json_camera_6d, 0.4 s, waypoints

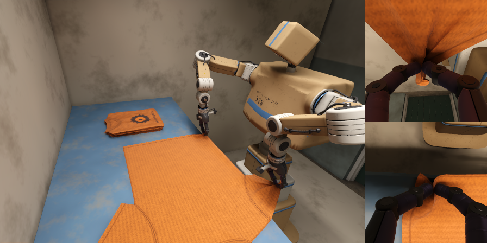R 128 68 1214, 8 86 51, 35 46 -82, 0, tips 0 1 143, 0 17 145. L 394 259 848, 23 80 55, -34 -46 82, 0, tips 0 2 144, 0 -14 145. Base. Camera 662, 4 -88 -47
{"right": {"position": [0.128, 0.068, 1.214], "rotation": [0.934, -0.242, 0.262, 0.348, 0.457, -0.819], "gripper": 0.000, "thumb": [0.000, 0.001, 0.143], "index": [0.000, 0.017, 0.145]}, "left": {"position": [0.394, 0.259, 0.848], "rotation": [-0.911, 0.378, -0.167, -0.341, -0.458, 0.821], "gripper": 0.000, "thumb": [0.000, 0.002, 0.144], "index": [0.000, -0.014, 0.145]}, "base": [0.000, 0.000, 0.000]}

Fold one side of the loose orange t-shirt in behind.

{"right": {"position": [0.161, 0.063, 1.222], "rotation": [0.932, -0.270, 0.243, 0.347, 0.461, -0.817], "gripper": 0.000, "thumb": [0.000, 0.023, 0.128], "index": [0.000, -0.019, 0.124]}, "left": {"position": [0.428, 0.253, 0.856], "rotation": [-0.891, 0.435, -0.128, -0.341, -0.457, 0.821], "gripper": 0.000, "thumb": [0.000, -0.020, 0.129], "index": [0.000, 0.021, 0.123]}, "base": [0.000, 0.000, 0.000]}
